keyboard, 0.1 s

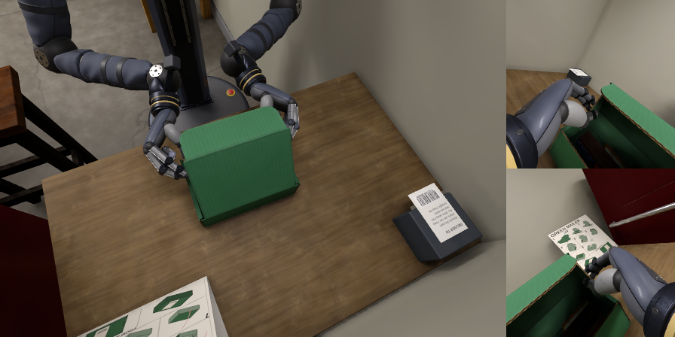R -112 505 211, 66 30 -69, -65 -22 -73, 1, tips 16 39 125, 25 57 127, 7 53 125, -10 43 56, -22 41 51. L 82 505 288, 1 31 -95, -97 22 6, 3, tips 16 -38 124, 23 -59 126, 6 -53 126, -10 -43 56, -22 -42 51. Base. Camera 631, 4 92 39, 100 -5 0

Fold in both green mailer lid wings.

R> a2 f6 w2 k2 l1 x1 L> a1 f6 w2 k2 l1 x3
